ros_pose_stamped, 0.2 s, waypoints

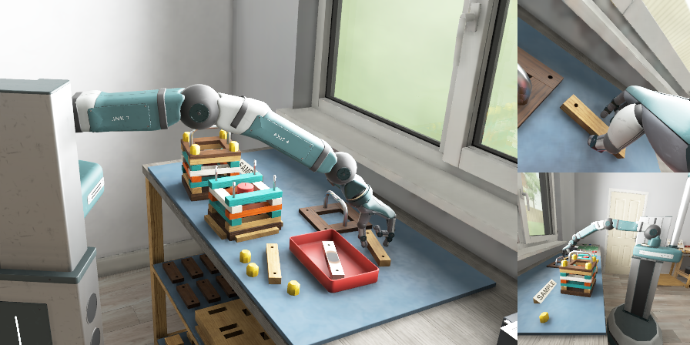R 177 -768 36, -4 0 -100, 18 -98 0, 25, tips 15 19 124, 16 75 125, 6 43 74. Base. Camera -1036 -507 714, 92 3 -38, 4 -100 3
pose: {position: {x: 0.1772, y: -0.7684, z: 0.0362}, orientation: {x: 0.996, y: 0.091, z: -0.018, w: 0.001}}
gripper: {position: 0.0248}
thumb: {thumb_x: 0.0152, thumb_y: 0.0191, thumb_z: 0.1242}
index: {index_x: 0.0156, index_y: 0.0745, index_z: 0.1254}
middle: {middle_x: 0.0064, middle_y: 0.0431, middle_z: 0.0744}
base: {forward: 0.0000, left: 0.0000, turn_left: 0.000}

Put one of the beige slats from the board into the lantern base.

pose: {position: {x: 0.1773, y: -0.7684, z: 0.0289}, orientation: {x: 0.996, y: 0.091, z: -0.018, w: 0.001}}
gripper: {position: 0.0249}
thumb: {thumb_x: 0.0153, thumb_y: 0.0188, thumb_z: 0.1242}
index: {index_x: 0.0156, index_y: 0.0746, index_z: 0.1254}
middle: {middle_x: 0.0064, middle_y: 0.0431, middle_z: 0.0736}
